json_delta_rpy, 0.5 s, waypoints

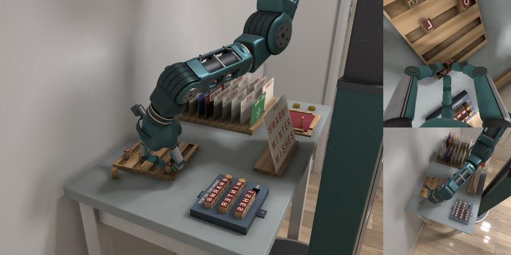R 246 312 42, 11 -40 -91, -71 -67 21, 25, tips 0 -21 152, 18 10 153, -18 10 152. Base. Camera -238 854 472, 55 -72 -43, -80 -60 -1

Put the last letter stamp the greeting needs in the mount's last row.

{"arm": {"position": {"x": -0.1, "y": 1.1, "z": -1.6}, "rotation": {"roll": 0.1, "pitch": 0.0, "yaw": 0.0}, "grip": 0.13, "thumb": {"thumb_x": 0.0, "thumb_y": 3.2, "thumb_z": -0.6}, "index": {"index_x": -4.1, "index_y": -2.6, "index_z": -1.5}, "middle": {"middle_x": 3.1, "middle_y": -2.0, "middle_z": -1.5}}, "base": {"forward": 0.1, "left": 0.0, "turn_left": 0.0}}
